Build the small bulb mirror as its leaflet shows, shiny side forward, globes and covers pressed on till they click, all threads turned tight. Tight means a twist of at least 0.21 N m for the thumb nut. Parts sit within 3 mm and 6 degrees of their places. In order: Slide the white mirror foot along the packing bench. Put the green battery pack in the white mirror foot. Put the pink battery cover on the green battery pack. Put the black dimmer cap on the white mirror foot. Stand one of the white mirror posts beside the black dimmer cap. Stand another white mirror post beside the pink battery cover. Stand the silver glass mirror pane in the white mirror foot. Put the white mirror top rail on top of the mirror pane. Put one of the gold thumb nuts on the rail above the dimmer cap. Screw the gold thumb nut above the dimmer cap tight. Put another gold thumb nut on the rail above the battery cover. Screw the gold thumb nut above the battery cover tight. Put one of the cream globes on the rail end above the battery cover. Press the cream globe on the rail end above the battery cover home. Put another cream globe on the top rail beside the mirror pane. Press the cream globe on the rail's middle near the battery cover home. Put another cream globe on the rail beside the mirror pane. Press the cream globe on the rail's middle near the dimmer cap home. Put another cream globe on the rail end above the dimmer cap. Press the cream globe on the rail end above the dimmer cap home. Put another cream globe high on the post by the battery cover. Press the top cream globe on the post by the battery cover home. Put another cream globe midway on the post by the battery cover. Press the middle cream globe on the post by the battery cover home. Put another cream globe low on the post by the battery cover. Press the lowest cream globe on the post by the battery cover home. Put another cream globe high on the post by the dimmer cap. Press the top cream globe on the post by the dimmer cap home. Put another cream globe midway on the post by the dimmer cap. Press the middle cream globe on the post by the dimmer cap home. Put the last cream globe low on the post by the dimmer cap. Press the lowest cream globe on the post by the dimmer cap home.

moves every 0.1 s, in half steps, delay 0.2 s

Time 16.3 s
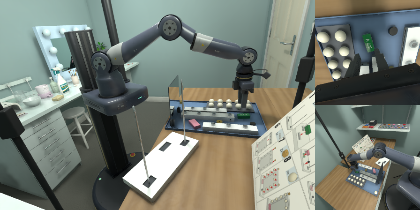C525 R594598429501600501488501401035e517500445

R500504500
R498500501
hold
hold
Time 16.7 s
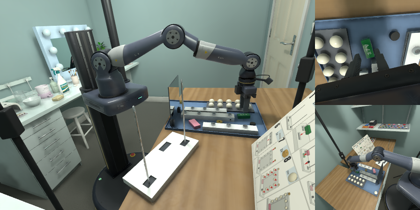C525 R595602428500600500489500401035e519509445

hold
hold
R496496500
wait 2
R497498499
hold
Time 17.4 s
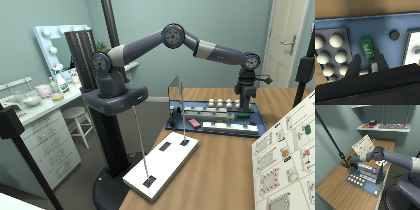C525 R595601428500600500489500401035e519508445

R497502499
R501516497
R504532494
R502538495
R499534498
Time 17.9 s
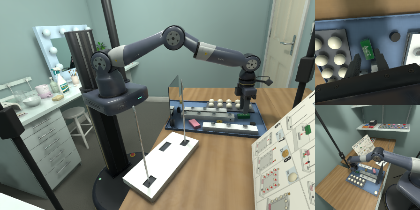C525 R595604428500600500489500401035e519510444

R498518501
R498504501
hold
R497498499500500500465
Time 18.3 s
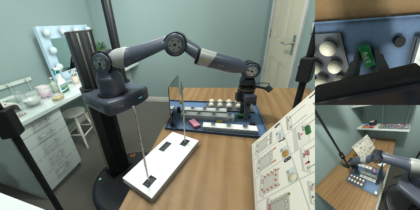C525 R596610427500600500489500401035e520516444

hold
hold
R496498502
hold
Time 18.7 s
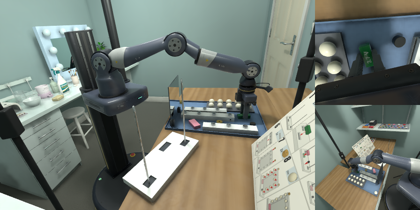C525 R596610427500600500489500401024e520517444

hold
hold
R498468501
R496438502
R489418509500492500500
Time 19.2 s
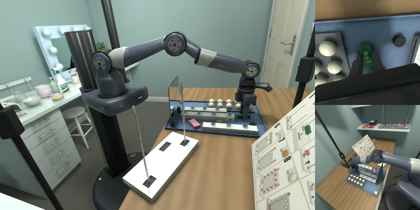C525 R596610427499600500489500401023e520516444

R476416516500482500500
R462410518499474498500
R449410517499470498500
R438414512499472498500
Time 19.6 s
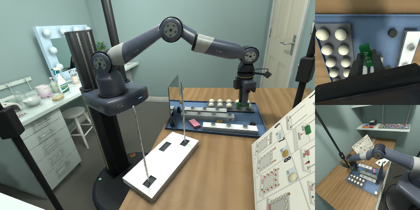C525 R593593430500600500498500400023e517502445

R431420505499474498500
R425426496499474498500
R421432491499476498500
R415436487498478496500
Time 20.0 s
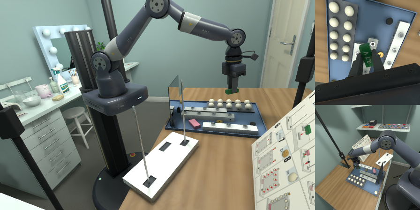C525 R579575431503600499519499402023e506478448

R413442482498480496500
R411448478497480497500
R409452473496482495500
R408458471496484495500
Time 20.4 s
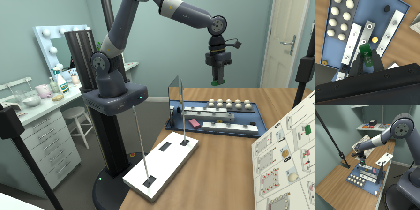C525 R561562428506600499535497406023e490460448

R406464467494486496500
R408472464494488496500
R404476461494490496500
R405484459494492496500
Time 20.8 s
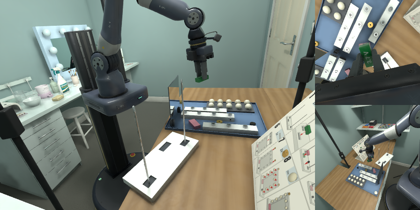C525 R541553421510599496546492412023e472448449

R406492456493494499500
R405500453494496500500
R408510449494496500500
R414522449495498504500
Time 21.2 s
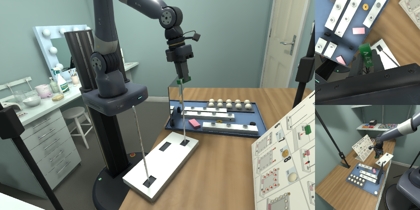C525 R521551412514599493551487415023e456442450

R418534447496500506500
R427548448499498509500
R435562447502496510500
R450576451505492511500
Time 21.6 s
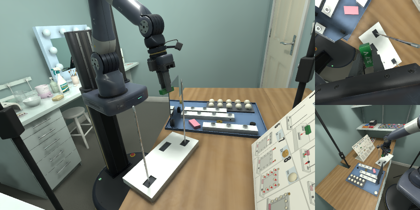C525 R502556401511599490553486416023e449440449

R463586457506488510500
R480594461506482510500
R493596466506478508500
R504594472505476507500
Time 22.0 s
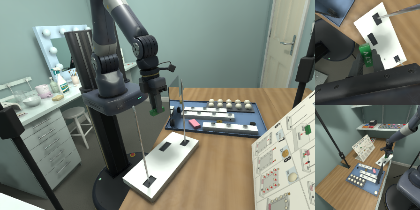C525 R493574390504600495560494420023e456446435

R511588478504476505500
R515574485503478503500
R513554490503482501500
R508530494500490500500
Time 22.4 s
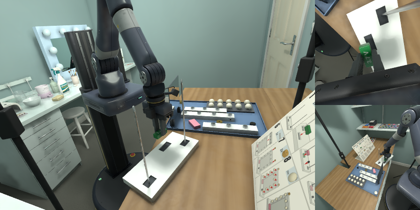C525 R494594385500600500573500432023e468459417

R502510499
hold
hold
R500498500
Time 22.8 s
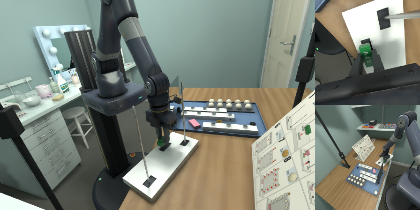C525 R496600384499600500578501437023e473465412

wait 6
R498500501
hold
hold
hold
R503514501
R505526502
R503520503
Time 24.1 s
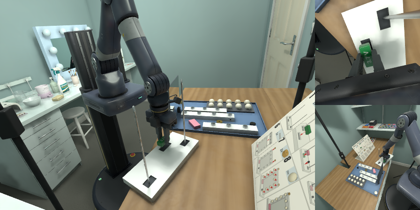C525 R496600384499600500578501437023e473465412

R500506500
R498510501
R498520501
R498514501
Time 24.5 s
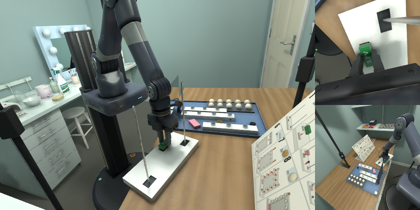C525 R497604384499600500578501437023e475468411

hold
R498500501
hold
R498500501500498500512
hold
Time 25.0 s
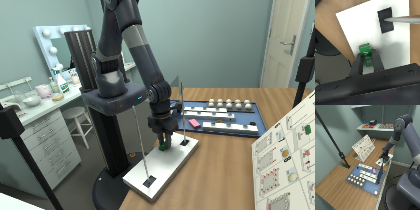C525 R497607384500600500578501437023e476470409

hold
hold
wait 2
R498492501
R500462500
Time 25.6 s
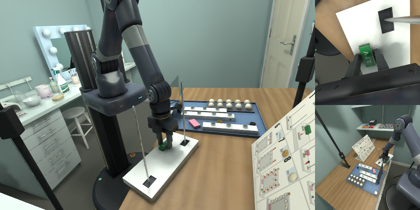C525 R497607384499600500578501438035e476470409

R495432504
R470428523
R443436541
R434438551
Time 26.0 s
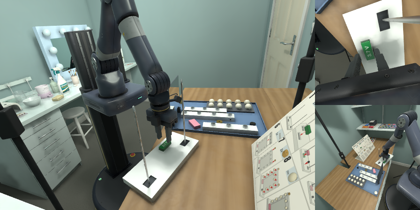C525 R496598385500600500578500438035e473465413

R440436555500498500508
R451430555500488500500
R462422555502476499500
R483416553503472501500
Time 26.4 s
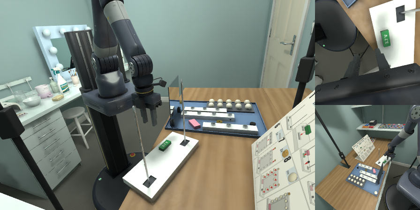C525 R483583396500600500579500439043e461451425

R505414550501472502500
R535418544500472500500
R558428537500470500500
R578442526503470501500
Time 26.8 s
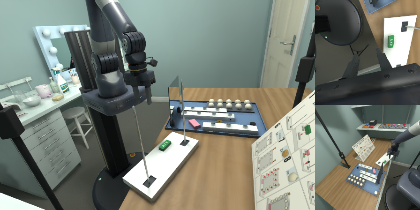C525 R481565407500600500590500456043e448441445

R592456518503472501500
R600476511502472499500
R601492510500472500500
R603512508500472500500
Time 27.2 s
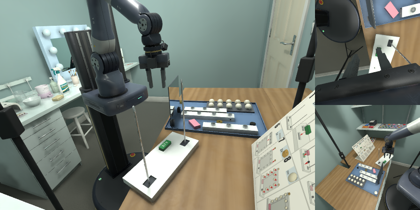C525 R498553412499600500597501477043e447439452

R600528507501472497500
R587546507501472497500
R579562509499472498500
R563578511499472498500
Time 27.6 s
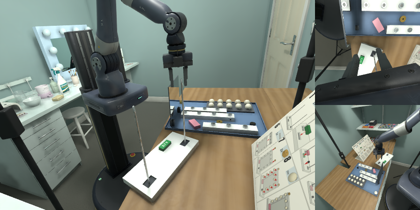C525 R520557414499600500600501499043e461444447

R548588513501472497500
R533596512501476497500
R519598514499482498500
R507600517499488498500
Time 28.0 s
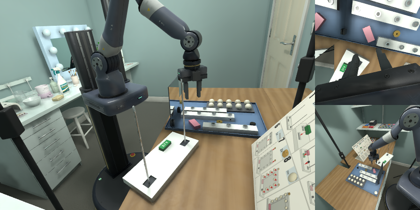C525 R533575417499600500598501520043e478453442

R498592516
R492576512
R491556510
R492532507
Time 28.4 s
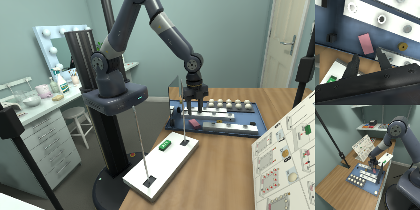C525 R535596421499600500596501527043e492465438

R494512502
hold
hold
R498498501
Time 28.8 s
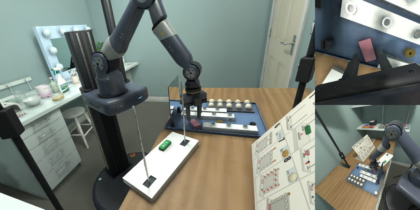C525 R534603422500600500596500527043e496469437

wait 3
R498516501501502502500
R498534501
R500542500
R500532500
R498520501
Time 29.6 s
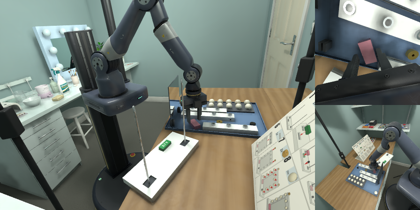C525 R533607422499600501597501526043e498472436

hold
hold
R498498501500500500460
R498498501500500500460
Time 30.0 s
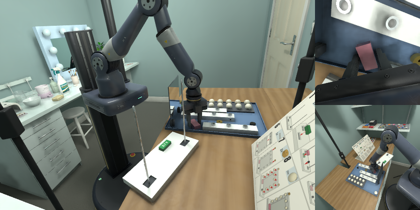C525 R534611422499600500597501526043e501476435

R497498499500500500460
hold
hold
R498498501
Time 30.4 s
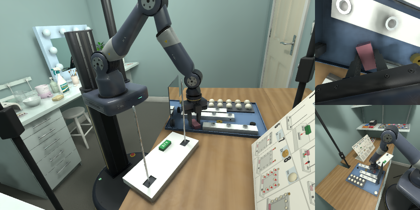C525 R534611422499600500597501526032e501476435

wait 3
R497468499
R498436501
R506418510
R516412517
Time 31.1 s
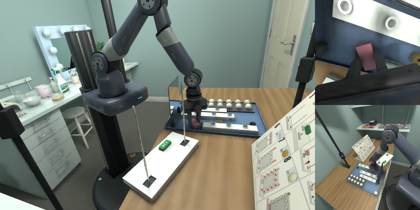C525 R534609422499600500597501526031e499474436

R514404523
R505398524
R489398522
R475400519
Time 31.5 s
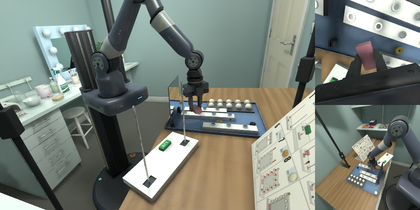C525 R537589425499600500597501526031e490462442

R456404514
R442410506500502500500
R431422500500508500500
R423432497500514500500
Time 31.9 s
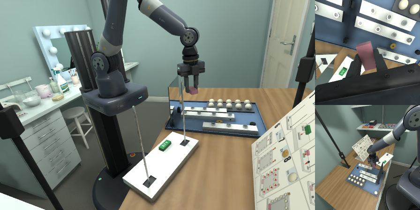C525 R532567429499600500597501526031e474449449

R421444491501524502500
R419454488501532502500
R415464483501536502500
R414472479500538500500
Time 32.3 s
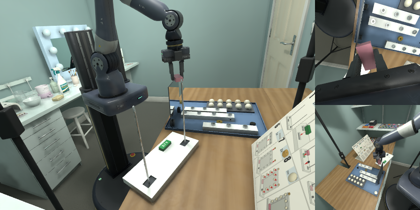C525 R516552429500600500599500515031e454441454

R411480474500538500500
R412488469501538502500
R412500465501538502500
R417510461499536503500
